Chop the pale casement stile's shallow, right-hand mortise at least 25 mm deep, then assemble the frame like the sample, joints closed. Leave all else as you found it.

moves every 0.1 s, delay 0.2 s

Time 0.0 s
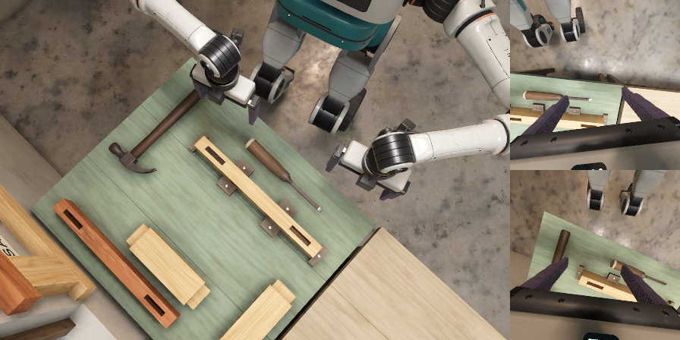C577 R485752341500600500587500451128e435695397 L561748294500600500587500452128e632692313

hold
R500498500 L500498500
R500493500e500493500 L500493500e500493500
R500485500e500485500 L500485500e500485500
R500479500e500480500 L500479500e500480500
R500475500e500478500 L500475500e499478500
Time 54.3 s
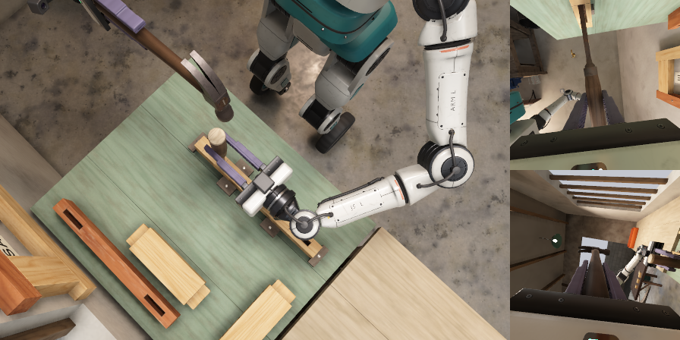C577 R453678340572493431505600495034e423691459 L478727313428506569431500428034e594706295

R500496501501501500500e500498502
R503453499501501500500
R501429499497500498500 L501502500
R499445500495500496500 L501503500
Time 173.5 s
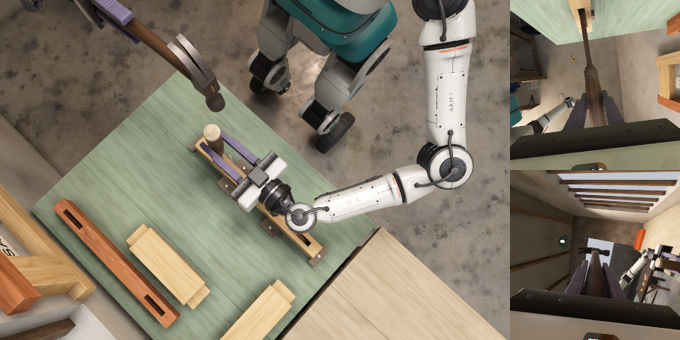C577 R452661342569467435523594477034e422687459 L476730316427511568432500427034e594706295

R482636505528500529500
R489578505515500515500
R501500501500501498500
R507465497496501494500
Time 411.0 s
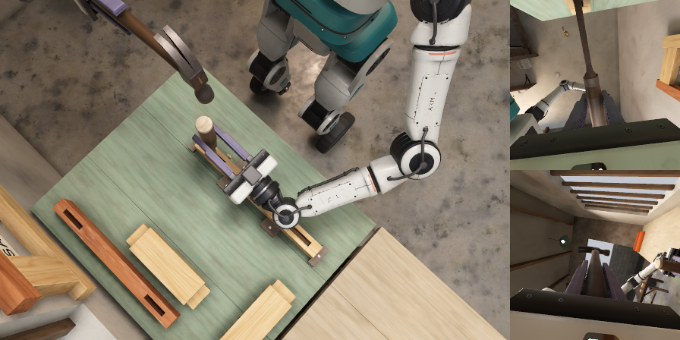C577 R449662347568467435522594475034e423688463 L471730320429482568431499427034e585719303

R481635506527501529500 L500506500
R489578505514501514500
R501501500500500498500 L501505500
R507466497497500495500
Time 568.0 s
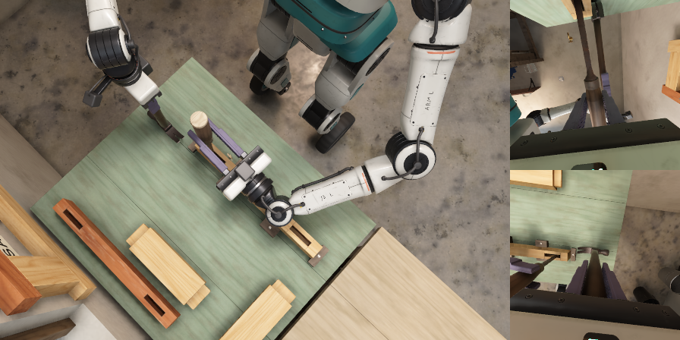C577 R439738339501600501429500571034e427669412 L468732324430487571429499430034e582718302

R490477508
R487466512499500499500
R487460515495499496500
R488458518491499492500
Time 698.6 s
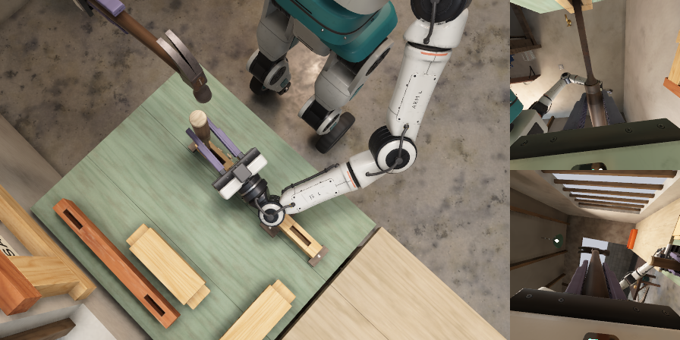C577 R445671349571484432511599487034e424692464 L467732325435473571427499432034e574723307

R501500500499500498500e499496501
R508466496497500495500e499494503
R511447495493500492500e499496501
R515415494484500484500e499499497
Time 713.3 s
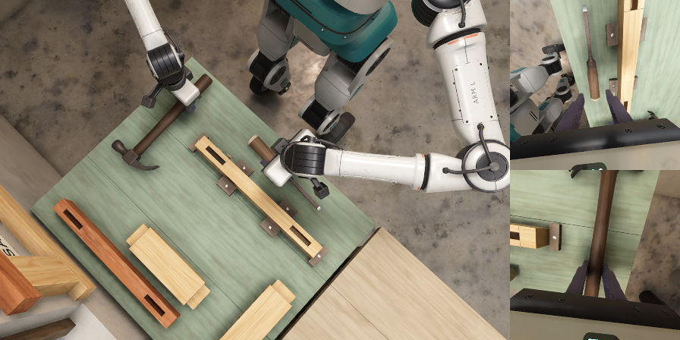C577 R453785354501600501428501569032e427692420 L513759313480594527431506428052e600681288

hold
hold
R500500500500500500500
hold
R500500500500500500526
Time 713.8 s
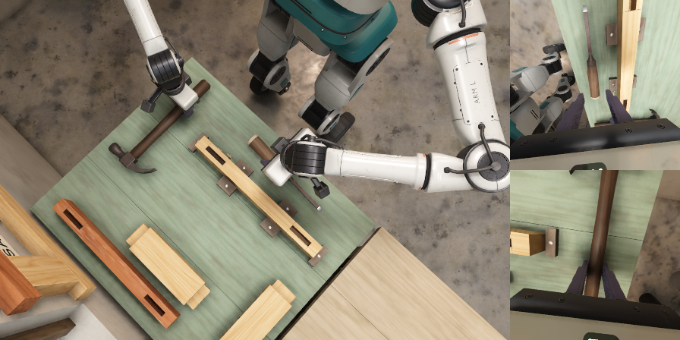C577 R452787353501600500428500569032e428693419 L513758313480594527431506428052e600681288

hold
hold
hold
hold
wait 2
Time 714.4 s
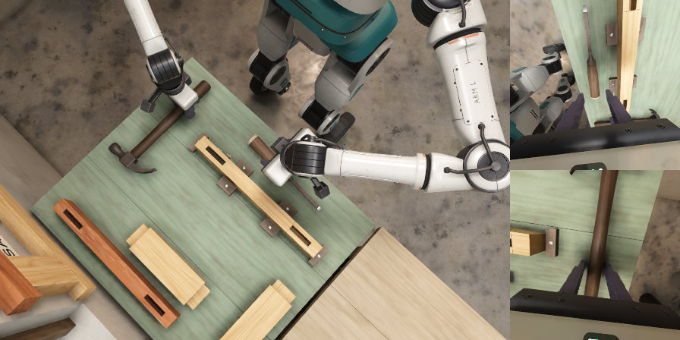C577 R452787353501600500428500569057e428693419 L513758313480594527431506428052e600681288

hold
R500496500 L497498497500500500538
R500490500 L492495491
R500481500 L485494485497503500500
R500472500 L480494480494508501500
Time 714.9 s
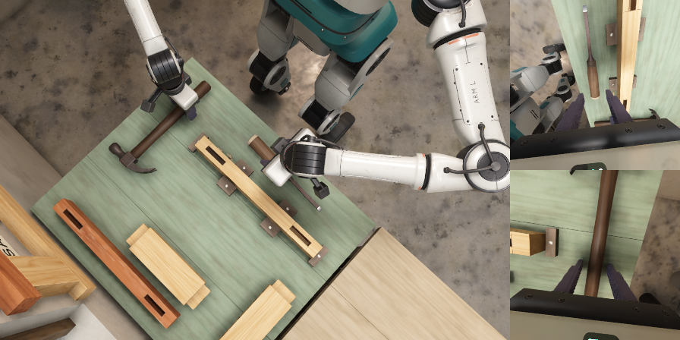C577 R452786353501600500428500569058e428693419 L512757312480594527431506428052e599681287

R495465500500500500532 L480495479490514502500e478493496
R490462499 L483499481485519503500
R482464497500499500500 L486502483482522503500
R474467495498498500500 L487504485481524503500
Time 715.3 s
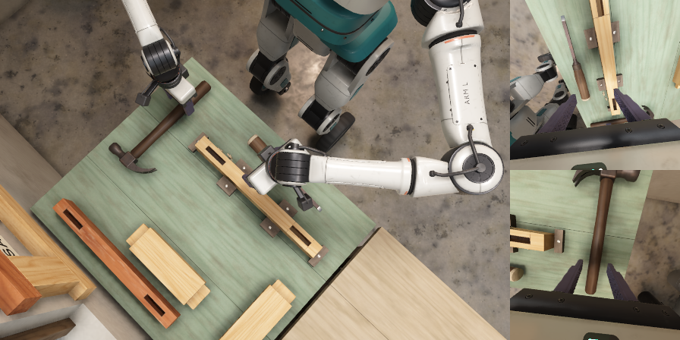C577 R451775353501600500428500569058e425687421 L505755304482596521422499437090e591679286

R470475493495493501500 L486504486481524504500
R470485491491487501500 L485503486481524504500
R473493490487482502500e494495524 L485502486481524504500
R476498490484478503500 L485503486481525503500
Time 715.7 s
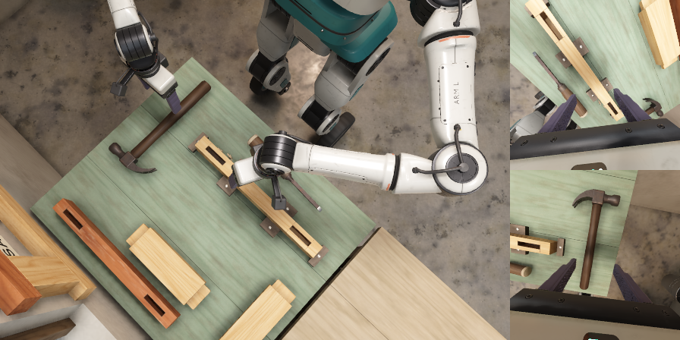C577 R439760350500600494422504563090e422680428 L498756296480598498405480476090e584678285

R478500490483475503500 L485503487481525503500
R478501489482474502500 L485503487482524504500
R478501489482475502500 L484502487482524504500
R479501490482475503500 L484501487481524504500
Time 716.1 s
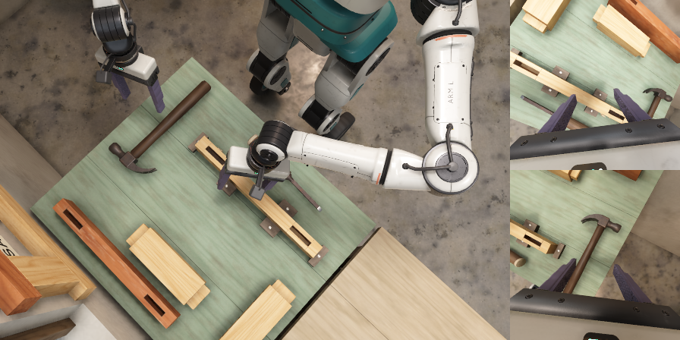C577 R430759346502597474407511535090e420680437 L492758291472594481404475515090e581678286

R480500490482474503500 L484501488481524504500e501500500
R480500491482474503500 L484501488482524503500e501500500
R481500491482475503500 L484501488482524503500e504501500
R482499492483476503500 L485501489482523504500e506502500
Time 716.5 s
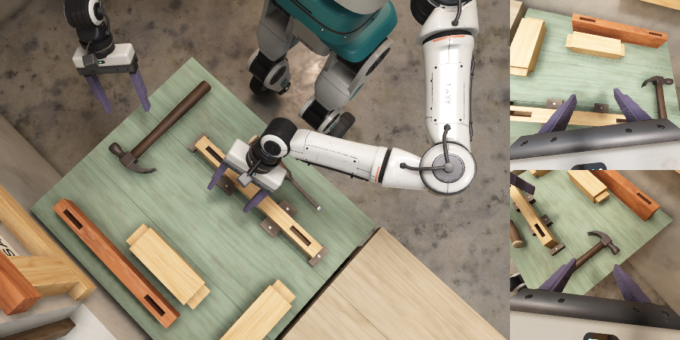C577 R420759342514586452401512494090e421685447 L485758285457585469419480556090e582678286

R486499493486480503500 L487501491485520503500
R491500495490486502500 L490501494489515502500
R495499498494492501500 L494500497493509502500
R498500499
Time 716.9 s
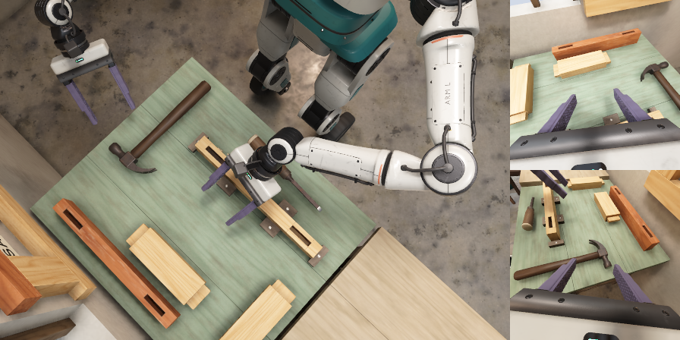C577 R412759338530574439409503458090e423693446 L478759281442574465445496583090e583679286

R499500500499499501500
L500500500
hold
B500500503
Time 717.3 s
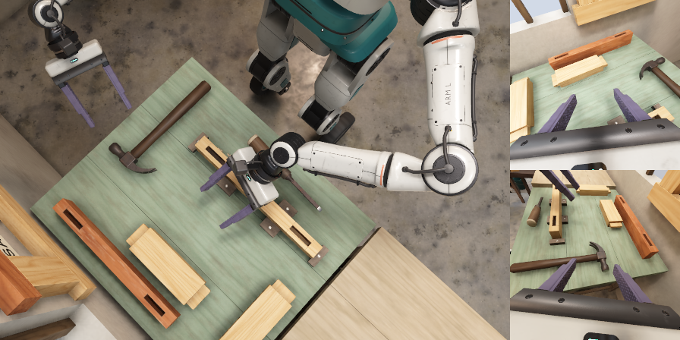C577 R411758338534570438412500452090e423695444 L476759280438571466452500588090e584680286

B500500511
B501500523
R501500499 B502500535
R501500498 L501501499 B502500546
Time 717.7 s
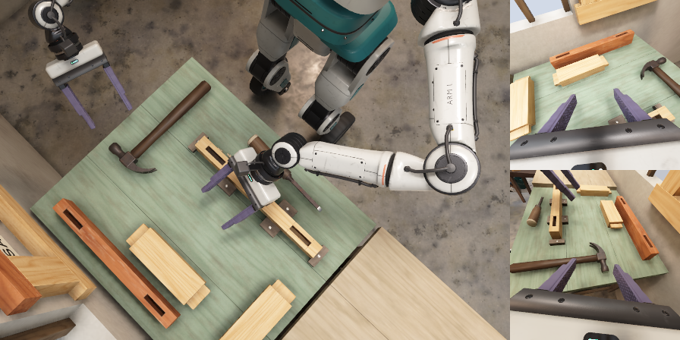C577 R413758335535570438414499450090e422695440 L479759278439571464449500586090e588680287

B502500556
R501500499 B502500563
L501500500 B502500569
B503500573
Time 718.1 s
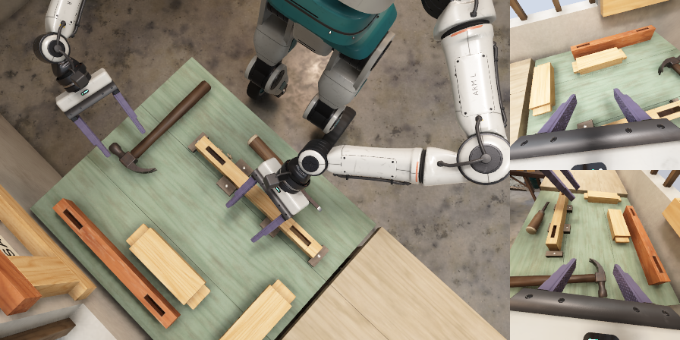C577 R423758317543570443421499439090e419695424 L497759270444571457439500579090e602680292

B503500575
B503501575
B502501573
B502500568
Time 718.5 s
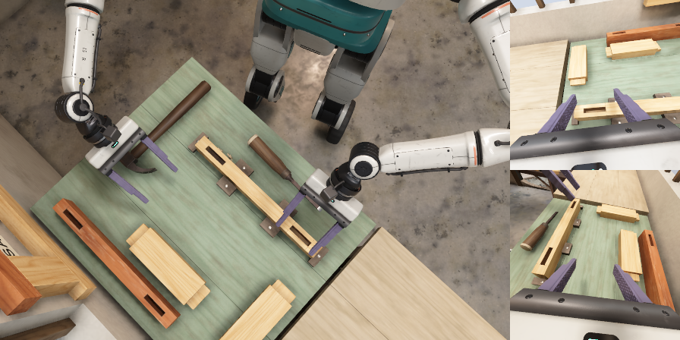C577 R447759290555570454436499423090e420695394 L529759261455571445423500564090e628680306

R500500500500500500500 B502500562
R499500500 B502500554
B502500545
B502500535
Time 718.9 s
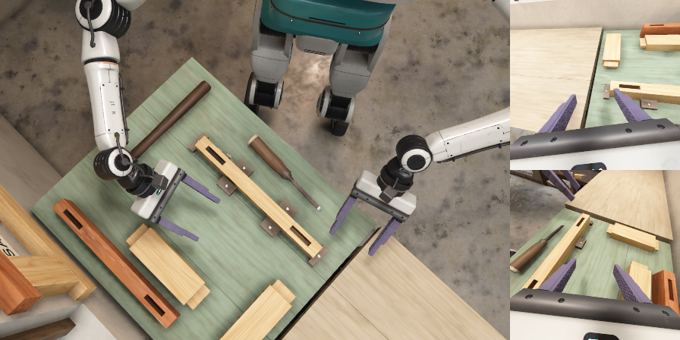C577 R475759271563570467454500411090e426695366 L562759260468571437411500546090e648680324

R499500501 L499499499 B501500523
R498500501 L499500499 B500500511
L498500500 B506500502
B520500499
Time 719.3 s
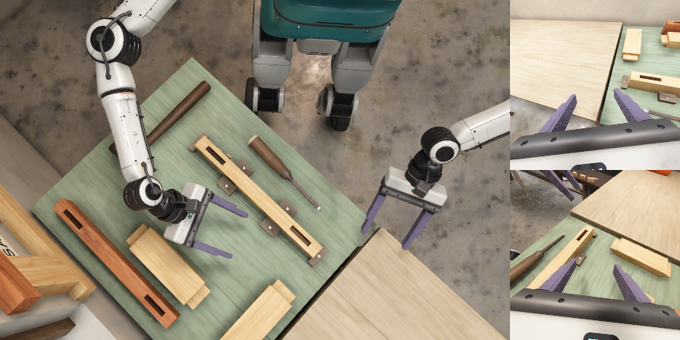C577 R491758263566570475465500406090e432695352 L579759261475571434407500536090e657680335

B535500500
B545500501
B547500500
B542500500
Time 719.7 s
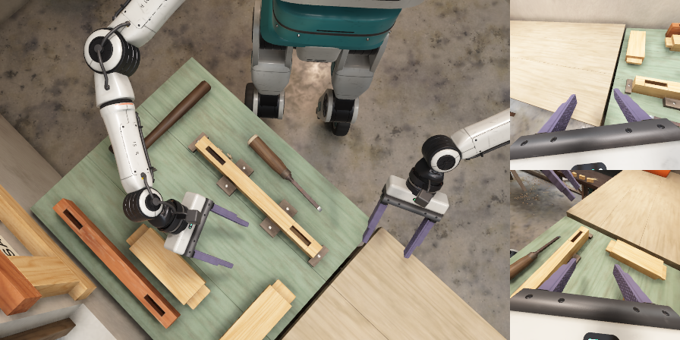C577 R491758255566570474465499406090e431695344 L578759254475570434406500535090e657680328

B529500500
hold
B502500492
B503500477
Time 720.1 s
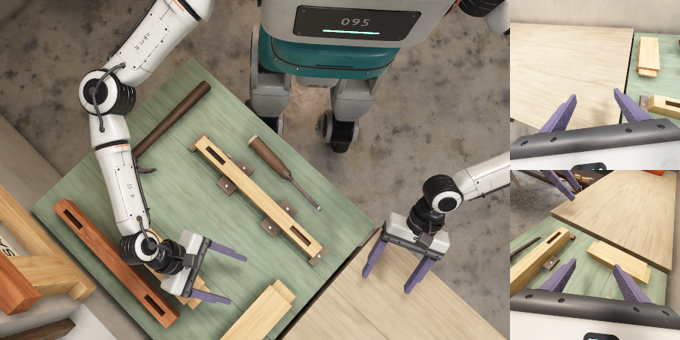C577 R490759236566570475465500406090e430695326 L577759235475571434406500535090e655680310

R498501500 L499500499 B508500461
B512499448
R498500500 L498500500 B515499439
R499499501500501500500 B516499433
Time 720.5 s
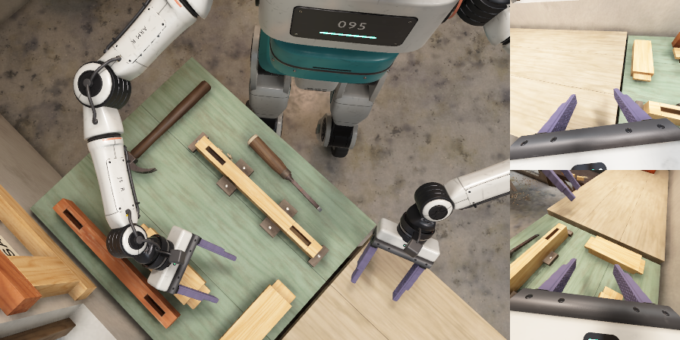C577 R477759240564571469457500410090e424695335 L564759230470571436410500543090e646680295

B516499432
B515499436
B513499444
R500500500 B510500455
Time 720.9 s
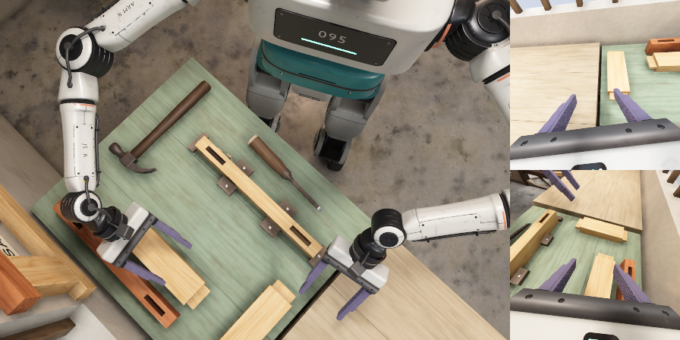C577 R448758250556571456439499421090e415695355 L531759223457571444420500560090e624680269

B507500469
L502499500 B503500486
R502500499500499500500
L502500500
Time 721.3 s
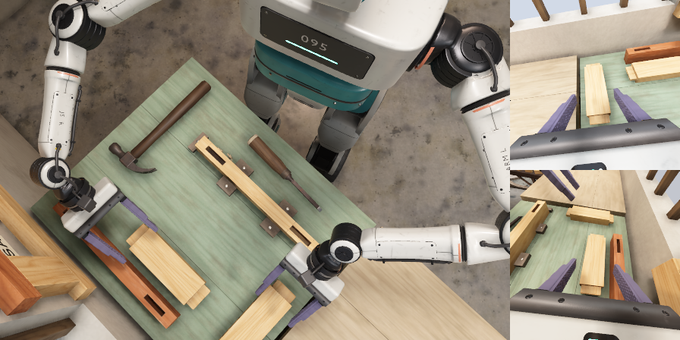C577 R432759259550570450430500429090e413695364 L511759222451571449428500569090e613680259

hold
hold
hold
hold
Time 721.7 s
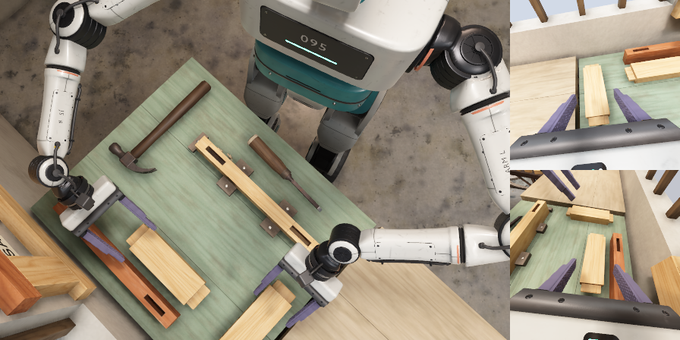C577 R432759259551570450430500428090e413695364 L511759222451571449428500570090e613680259

R503507497500500500497 L498507497
R506515494 L495515494
R511524490 L493524491
R513529488500499500500 L492530488500499500500
R514530487 L489530487e481516499
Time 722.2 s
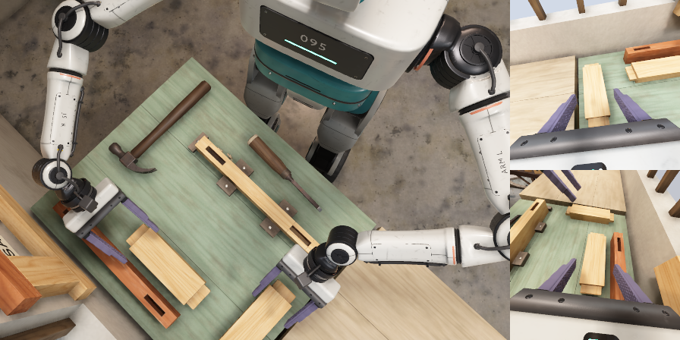C577 R434763257551570450430500428090e416698361 L510763220451571449428500570090e610684259

R514527486 L488526487e480513499
R514524486 L488522486e480513500
R514521486 L488520487e480512501
R513518487 L488517488e481510501
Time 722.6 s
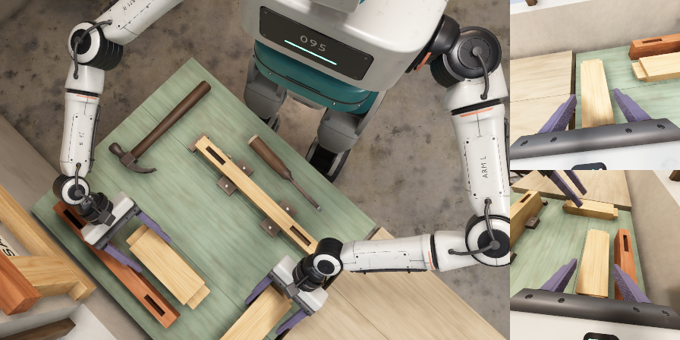C577 R440774252552570451431500427087e421703355 L506775215451571449428500569090e603689258

R511516490 L490515490
R507511493 L493510493
R504505496 L496505496
R501502498 L499502498
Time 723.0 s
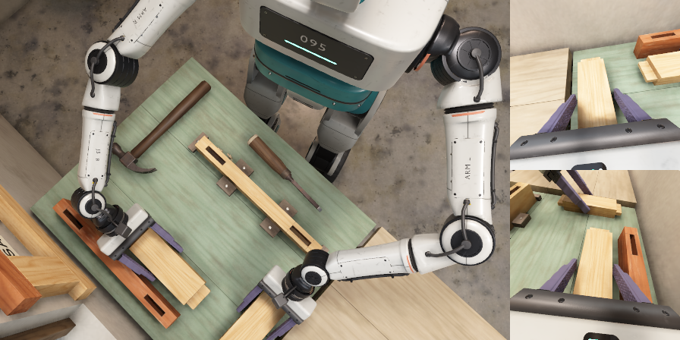C577 R445783246552570451431500427087e428707347 L501783210451571449428500569090e595694259

hold
R500500500501500500500
R500500500501500500460 L500500500500500500460
R500500500500500500460 L500500500500500500460
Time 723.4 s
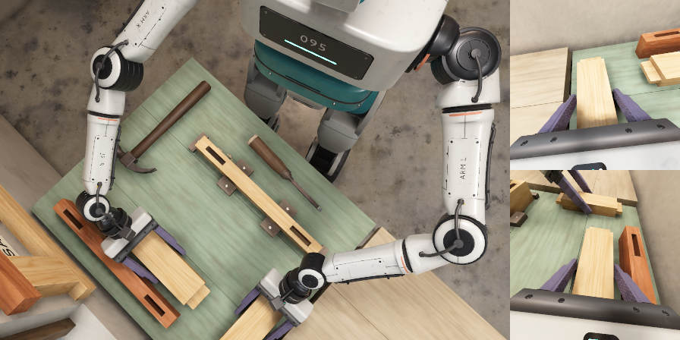C577 R446784245551570451431500428087e430708346 L499784209451571449428500569090e593695259

R500500500500500500460 L500500500500500500460
hold
R500500500500500500460
R500500500500500500490 L500500500500500500460
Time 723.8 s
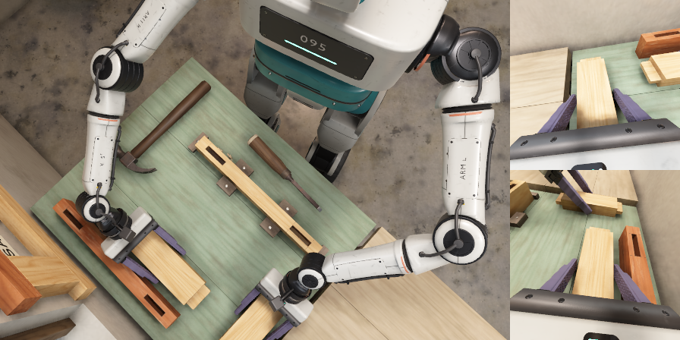C577 R446784245551571451431500428074e430708345 L499784209451571449428500569085e593695259

R500500500500500500490 L500500500500500500490
R500500500500500500490 L500500500500500500490
L500500500500500500490
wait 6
R500501500
R500502500
hold
hold
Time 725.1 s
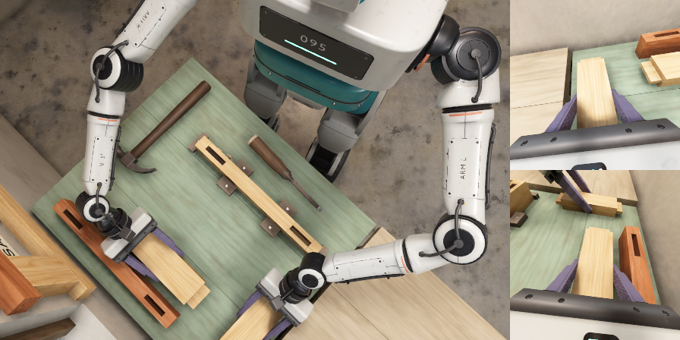C577 R446784245551571451431500428075e430708345 L499784209451571449428500569075e593695259

R500493501 L500491500
R500482501 L500480500
R500466499 L499466499
R501457500 L501458501e508472493
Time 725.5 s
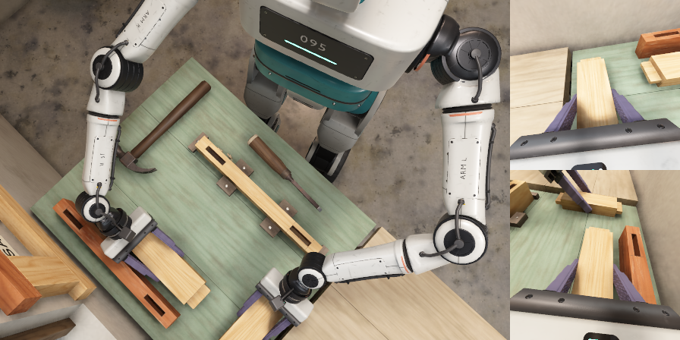C577 R446784246551571452431500428075e429707346 L500784209451571449428500569075e594694259

R503451503 L503452503e512467494
R505449506 L505449505e517468497
R507445507 L507446507e519469499
R509446509 L508446508e518468500
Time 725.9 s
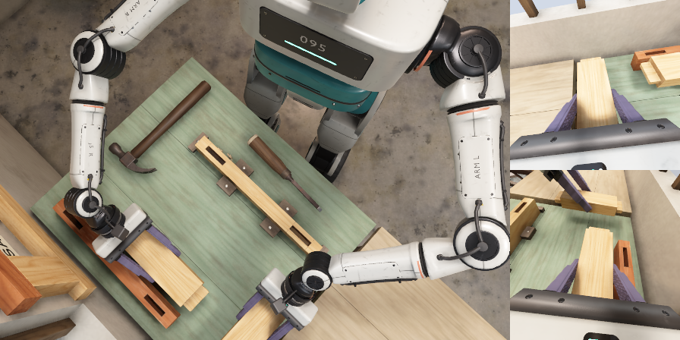C577 R447767246551571451431500428075e421699351 L500767209451571449428500569075e598683256

R508456508 L507455507
R505468505 L504467505
R503483502 L502482503
R501494501
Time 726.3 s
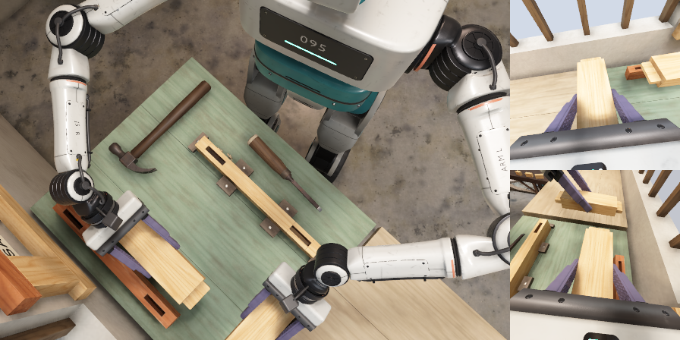C577 R450745249551571451431500428075e414689357 L503745213452571449428500569075e606670256

L500499500
hold
B499500499
B492500492
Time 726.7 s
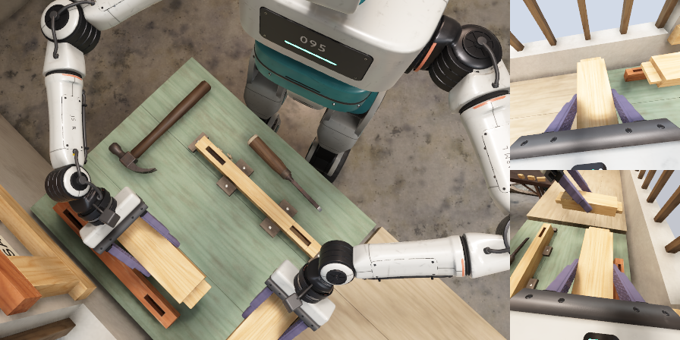C577 R451741250551571451431500428075e413688358 L504741213451571449428500569075e607668257

B478500479
L500497503 B463501465
R500496504 L499496504 B452502453
R500497503 B445503446
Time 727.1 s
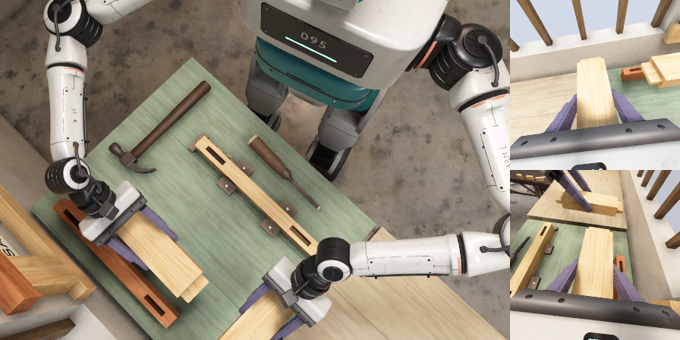C577 R449742256550571450429501430075e415688365 L501741217450571451430500571075e606668259

B443503445
B446503448
B454502454
R500500499 B465501464
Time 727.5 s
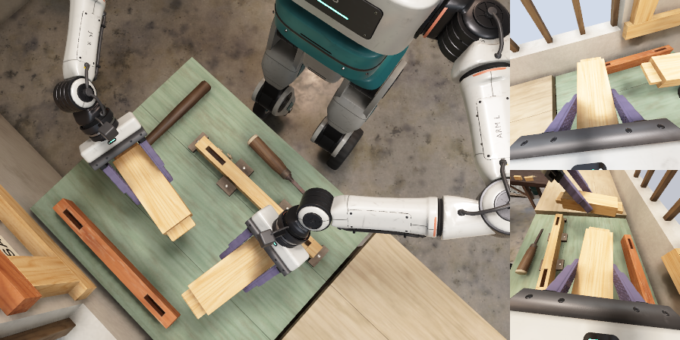C577 R444741297540571442417500443075e432688415 L488741250442571460443500582075e598668273

B479501479
R500500498 L501500498 B493501493
R501500497
R500500498
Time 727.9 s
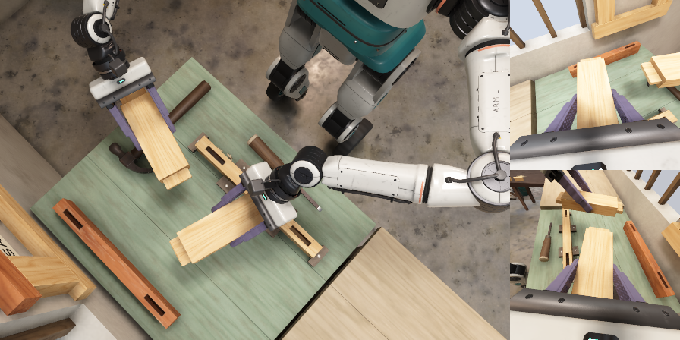C577 R444741319534571438413500451075e441688432 L484740268439571465451500587075e595668278

hold
hold
hold
hold
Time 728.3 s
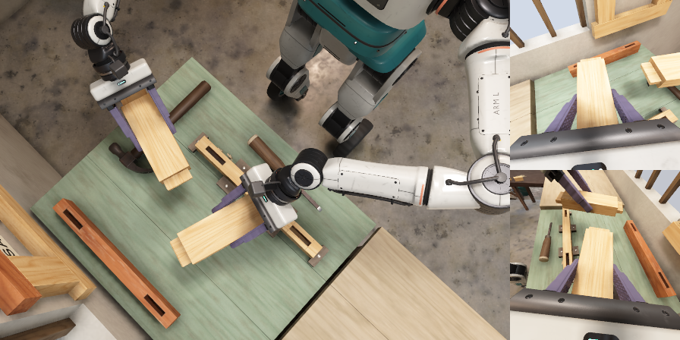C577 R444741317535571439413500451075e440688431 L484741267439571466451500587075e596668278

R502498501500497503500 L505497500496503498500
R505497501501494507500 L512495499492508494500
R509495501502490513500 L520492497487513490500
R512494502502486518500 L527489495482518487500
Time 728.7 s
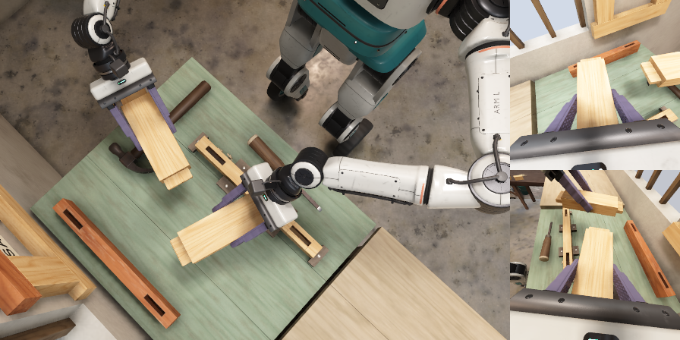C577 R445741318534572439414499450075e440687431 L485740267439571465453503588075e596667278

R514494502502483520500 L531488494479520484500e518478502
R514493502502482521500 L532488494478521483500e516476504
R513493501502482521500 L531487494477522483500e522487503
R514493501503483521500 L532487494477522483500e525495503
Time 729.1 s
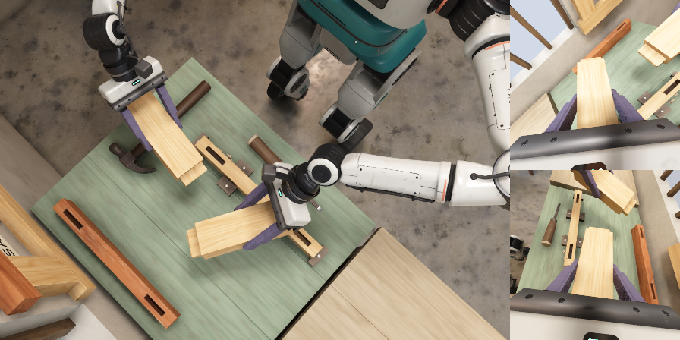C577 R450739318526581448428481433075e440682428 L496737265444573462480533592075e603660278

R514492501503483521500 L532487494477522483500e528500503
R513492501502482521500 L531488494477522482500e527504504
R512492501502482521500 L527490495478523482500e526506504
R513493501503483521500 L523493497479524483500e524506505
